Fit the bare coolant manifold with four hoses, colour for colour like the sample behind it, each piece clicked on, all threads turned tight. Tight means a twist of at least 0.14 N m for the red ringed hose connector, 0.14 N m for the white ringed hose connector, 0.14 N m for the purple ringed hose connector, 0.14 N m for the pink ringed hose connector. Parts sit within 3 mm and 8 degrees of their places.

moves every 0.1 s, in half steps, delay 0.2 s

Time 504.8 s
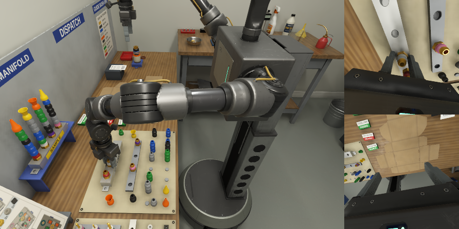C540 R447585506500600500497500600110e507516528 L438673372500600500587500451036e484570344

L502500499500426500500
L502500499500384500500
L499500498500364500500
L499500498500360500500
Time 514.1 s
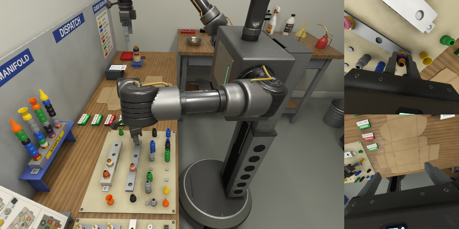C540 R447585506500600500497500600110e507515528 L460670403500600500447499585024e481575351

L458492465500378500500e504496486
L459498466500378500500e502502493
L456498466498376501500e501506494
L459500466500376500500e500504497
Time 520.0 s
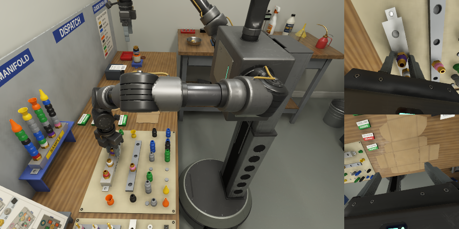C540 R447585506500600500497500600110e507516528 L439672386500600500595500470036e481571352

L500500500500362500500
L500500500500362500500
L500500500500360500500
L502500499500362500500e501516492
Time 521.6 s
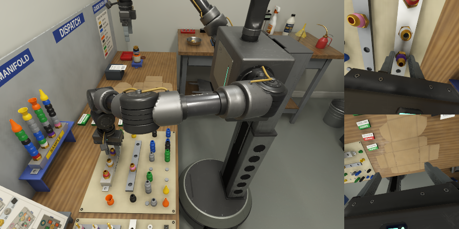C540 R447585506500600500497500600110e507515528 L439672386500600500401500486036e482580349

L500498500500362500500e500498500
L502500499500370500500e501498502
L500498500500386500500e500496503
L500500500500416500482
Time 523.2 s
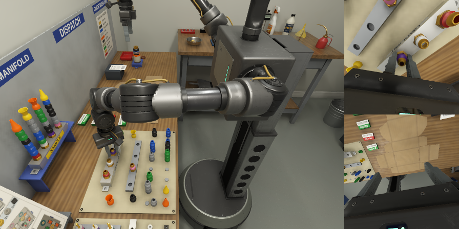C540 R447585506500600500497500600110e507516528 L439672386500600500406500467024e481572352

L499500498500640500500e500502500
L499500498500640500500e500502500
L497500497500638500500e498504504
L497500497500638500500e500500500
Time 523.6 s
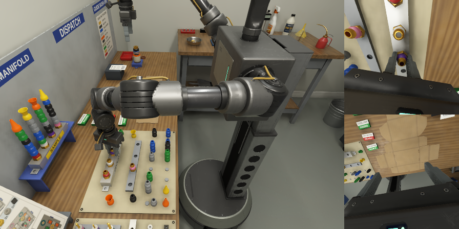C540 R447585506500600500497500600110e507516528 L439672386500600501415500553024e481572352

L496500498500640500500e500500500
L496500498498638501500e500498503
L497500500498638501500e500496503
L497500500501640502500e500496503
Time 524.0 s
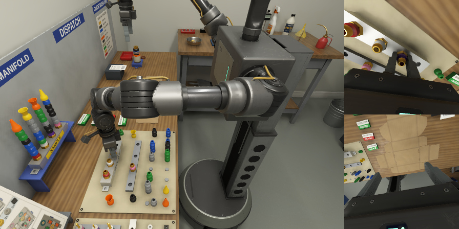C540 R447585506500600500497500600110e507516528 L439672386501600500489500599024e481572352

L497500500501638502500e500500500
L497500500501638502500e500500500
L497500500501640502500e500502497
L498500501501638502500e500502497
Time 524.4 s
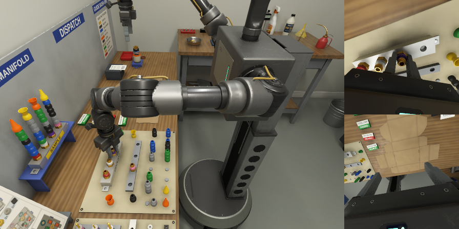C540 R447585506500600500497500600110e507516528 L439672385500600500570500571024e481572352

L498500501500640500500e500500500
L498500501500632500500e500500500
L498500501500616500500
L500500503500584500500
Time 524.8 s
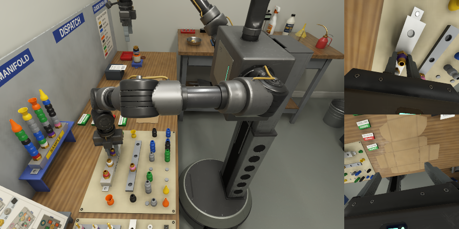C540 R447585505500600500497500600110e507516528 L439672385500600500599500490024e481572352

L500500503500546500500
hold
hold
hold
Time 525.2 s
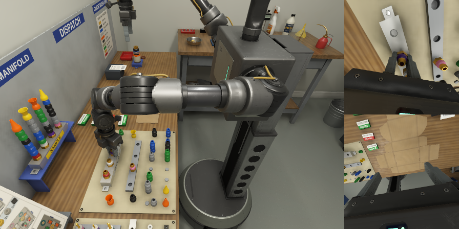C540 R447585505500600500497500600110e507516528 L439672385500600500583500445024e481570353

L501500502502498499513
hold
hold
L500500500
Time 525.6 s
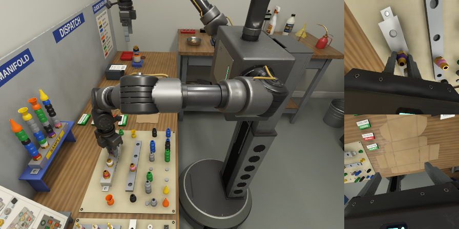C540 R447585506500600500497500600110e507516528 L439672386500600500583500445037e481570353

L499500498500474500500
L500500500498426501500
L500500500498384501500
L500500500500364500500
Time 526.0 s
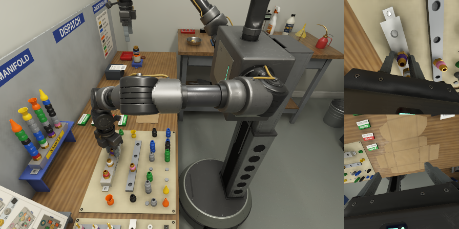C540 R447585506500600500497500600110e507516528 L439672386500600500592500460037e481572353

L500500500500360500500
L502500499500362500500
L500500500500362500500
L502500499500360500500e502516493
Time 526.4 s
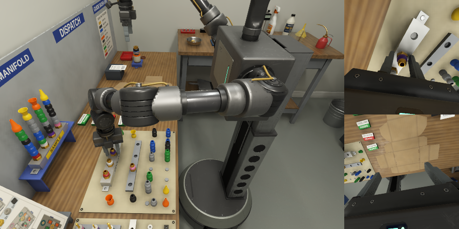C540 R447585506500600500497500600110e507516528 L439672386500600500589500546037e481578350

L500500500500360500500e500506497
L500500500498364501500e499496498
L500500500500362500500e501498502
L501500502500360500500
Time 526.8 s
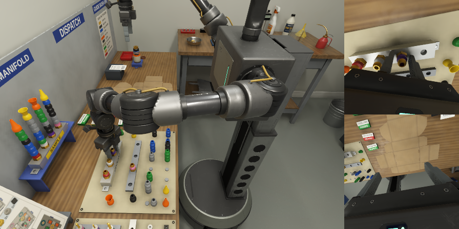C540 R447585506500600500497500600110e507516528 L439672386500600500520500598037e481580349

L500500500500360500500e500500500
L500500500500362500500e500498500
L500498500500362500500e500496500
L501498502500362500500e500498500
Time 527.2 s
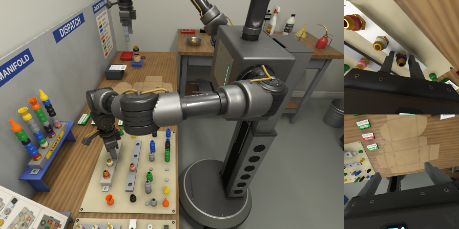C540 R447585505500600500497500600110e507516528 L439673385500600500435500576037e481580349

L500500500500362500500e500502500
L500500500500362500500e500500500
L500500500500362500500e500502500
L500500500500362500500e499500498
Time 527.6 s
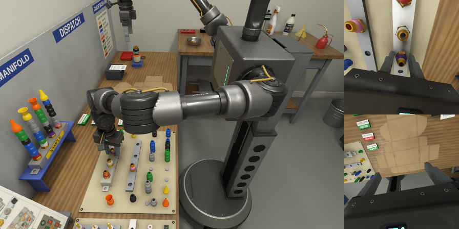C540 R447585506500600500497500600110e507516528 L439672386500600500400500497037e482580349

L500498500500360500500e501498504
L502500499500360500500e500500500
L500500500500368500500e499502498
L500500500502384499500
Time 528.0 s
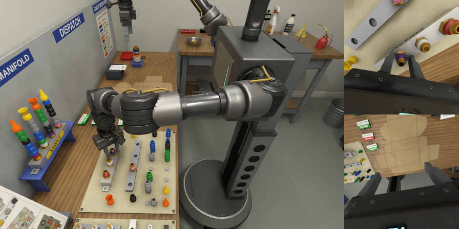C540 R447585506500600500497500600110e507516528 L439672386500600500440500420037e481580349

L500500500502416499482
L502498499500456500500
hold
hold
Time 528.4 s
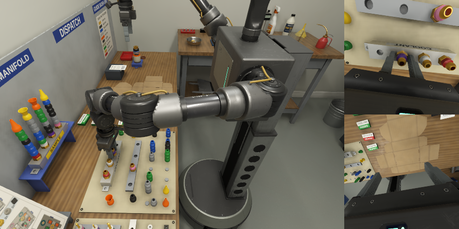C540 R447585506500600500497500600110e507516528 L438672386500600500493500400024e482582348

L503500500500526500500e500486503
L503500500500574500492
L503500500500616500500
L502500499500636500500
